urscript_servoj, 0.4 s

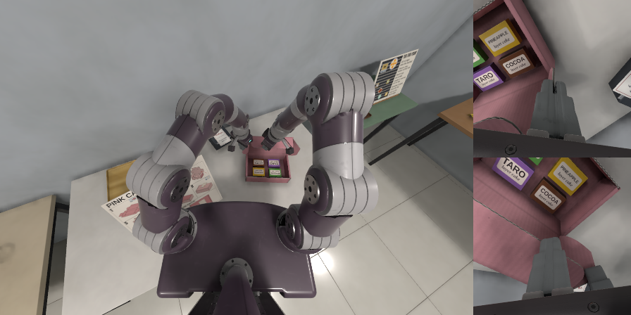R joints -2 17 29 108 27 18 -72, 438 -143 228, 18 15 -97, -75 66 -4, 0. L joints -28 30 34 79 5 30 -16, 463 -33 194, 10 -10 -99, 64 77 -1, 2. Torso joints 790. Base. Head 0 60. Camera 9 -1 869, 50 0 -87, 0 -100 0
servoj([-0.0431, 0.2894, 0.5024, 1.8816, 0.4717, 0.3056, -1.2516]) # right
rq_move(255) # right
servoj([-0.4837, 0.5169, 0.5995, 1.3726, 0.0818, 0.5174, -0.2807]) # left
rq_move(249) # left
set_torso([0.790])
set_base([0.000, 0.000, 0.0000])
set_head([0.0003, 1.0455])

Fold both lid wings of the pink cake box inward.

servoj([0.0390, 0.2725, 0.4142, 1.8555, 0.3034, 0.4697, -1.2649]) # right
rq_move(215) # right
servoj([-0.4858, 0.5220, 0.5975, 1.3682, 0.0808, 0.5224, -0.2793]) # left
rq_move(187) # left
set_base([0.000, 0.000, -0.0001])
